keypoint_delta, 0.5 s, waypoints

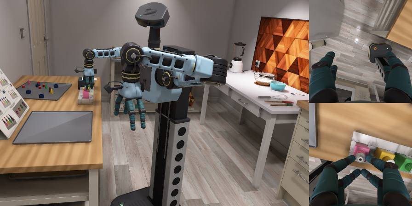R -406 528 1725, -1 100 0, -45 0 89, 20, tips 18 -18 131, 19 18 131, -19 8 128, -19 -7 128. L -61 359 841, 0 100 0, -52 0 85, 112, tips 19 66 131, 19 -66 131, -19 -66 131, -19 66 131. Base. Camera 1482, 2 33 94, 100 -7 0

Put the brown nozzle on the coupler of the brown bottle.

R500418500516500468484501532t500483500i500518500m500527503r500472503 L500500500
